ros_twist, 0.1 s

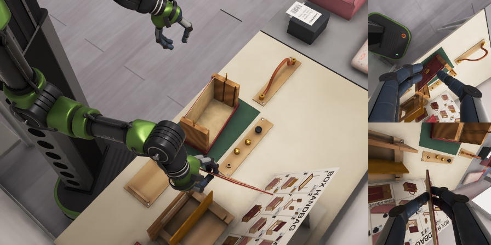R 512 -232 1017, 46 43 -78, 6 86 51, 0, tips 0 -7 145, 12 8 147, -12 8 147. L 323 168 1055, 22 2 -98, 91 37 21, 28, tips 0 23 145, 12 -22 146, -12 -22 146. Base. Camera 587 -662 2039, -15 48 -86, 97 23 -4

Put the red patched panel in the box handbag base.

right_twist: {linear: {x: 0.000, y: 0.227, z: 0.029}, angular: {x: 0.77, y: 0.19, z: -0.61}}
right_gripper: {position: 0.000}
right_thumb: {thumb_x: 0.000, thumb_y: 0.000, thumb_z: 0.000}
right_index: {index_x: 0.000, index_y: 0.000, index_z: 0.000}
right_middle: {middle_x: 0.000, middle_y: 0.000, middle_z: 0.000}
left_twist: {linear: {x: 0.000, y: 0.000, z: 0.000}, angular: {x: 0.00, y: 0.00, z: 0.00}}
left_gripper: {position: 0.028}
left_thumb: {thumb_x: 0.000, thumb_y: 0.000, thumb_z: 0.000}
left_index: {index_x: 0.000, index_y: 0.000, index_z: 0.000}
left_middle: {middle_x: 0.000, middle_y: 0.000, middle_z: 0.000}
cmd_vel: {linear: {x: 0.000, y: 0.000}, angular: {z: 0.00}}
